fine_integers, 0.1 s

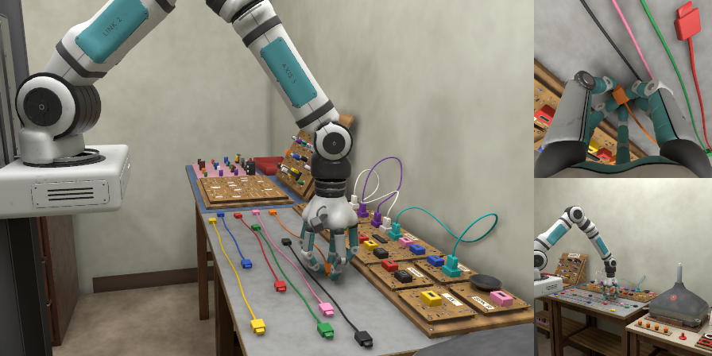R 549 -149 15, 0 -1 -100, -2 100 -1, 42, tips 0 -29 147, 15 -2 141, 17 24 146, -17 24 147, -14 -2 142. Base. Camera 237 -888 373, 24 95 -22, 97 -24 0
54856,-14872,1531,-302,31395,-181,4226,0,-2922,14655,1473,-160,14143,1694,2353,14634,-1697,2373,14681,-1434,-157,14157,0,0,0

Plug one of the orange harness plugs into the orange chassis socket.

54862,-14809,1628,-306,31398,-190,4274,0,-2923,14658,-322,-78,12996,1670,2335,14683,-1698,2377,14698,350,-183,13054,-8,-5,0
